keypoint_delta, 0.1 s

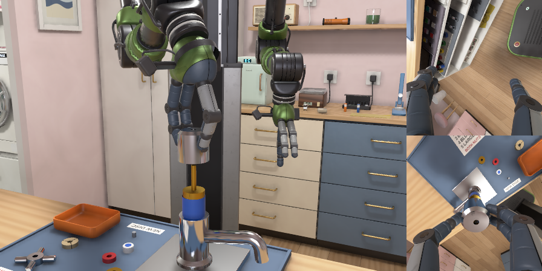R -15 144 603, 1 100 0, -51 0 86, 39, tips 0 -27 144, 12 28 146, -12 29 147. L 214 291 1007, -2 90 -44, 3 44 90, 126, tips 0 75 145, 12 -74 147, -12 -74 147. Base. Camera 375, 0 22 97, 100 0 0

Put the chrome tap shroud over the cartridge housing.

R501532499492500513507499487t500535484i500468488m500467487 L500500500499500500499500500
